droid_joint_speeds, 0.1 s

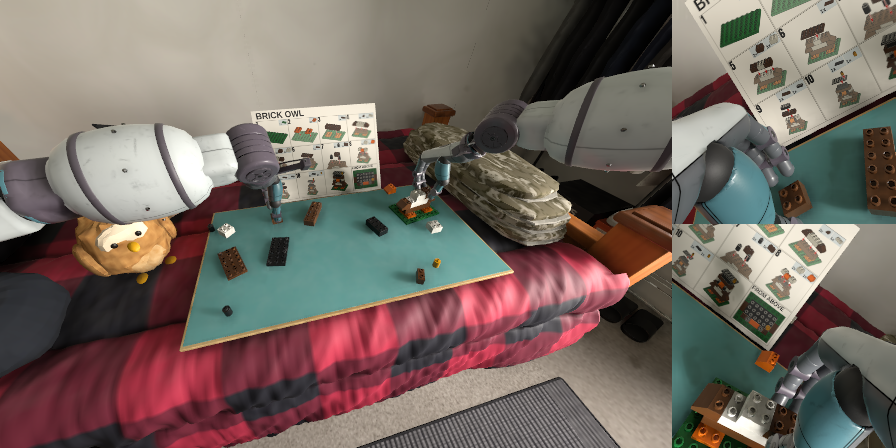R joints -22 115 47 104 83 -39 30, 790 -379 95, 0 3 -100, 97 23 1, 26, tips 21 32 153, 34 78 155, 9 79 154. L joints 123 39 -91 109 50 -84 85, 791 80 75, 0 0 -100, -98 -20 0, 45, tips 21 -25 153, 34 -91 154, 9 -91 154. Torso joints 272. Camera 261 -13 482, 73 -12 -67, -16 -99 0

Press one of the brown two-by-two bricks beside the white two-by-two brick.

[0.02, 0.00, 0.00, 0.03, -0.01, -0.02, 0.03, 0.90, -0.019, -0.108, 0.020, 0.010, 0.053, 0.012, 0.000, 0.043, 0.012, -0.10, 0.02, -0.01, -0.04, -0.11, 0.15, -0.03, 0.62, 0.000, 0.000, 0.000, 0.000, 0.000, 0.000, 0.000, 0.000, 0.000, 0.001]
